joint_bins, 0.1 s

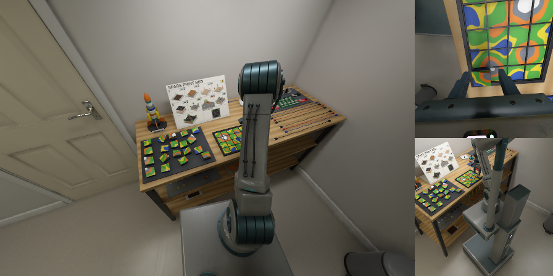R joints 11 37 -21 104 19 42 39, 509 -232 78, 0 0 -100, 99 15 0, 55. Torso joints 566. Base. Camera 0 134 715, 64 -13 -75, -19 -98 0

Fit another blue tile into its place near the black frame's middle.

116 125 128 133 127 126 139 128 128 128 128 128
